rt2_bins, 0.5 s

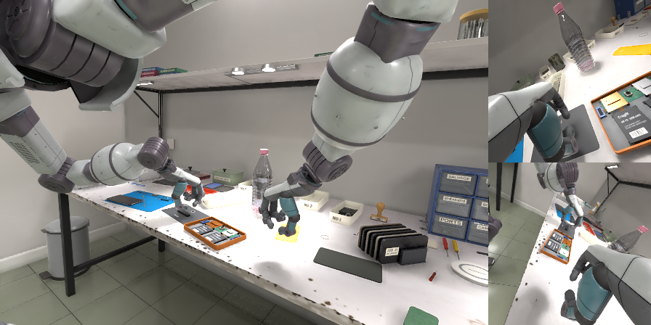R 448 -434 77, 2 2 -100, 48 88 3, 10, tips 24 36 134, 26 80 136, 9 54 93. L 532 -60 42, 5 -3 -100, -98 21 -6, 8, tips 24 -38 133, 26 -79 136, 9 -54 93. Base. Camera -151 -627 362, 88 45 -16, 46 -89 4

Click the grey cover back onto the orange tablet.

0 128 128 128 128 128 128 232 128 128 128 128 128 128 128 128 128 130 156 112 130 133 128 238 128 128 128 128 128 128 128 128 128 128 128 128
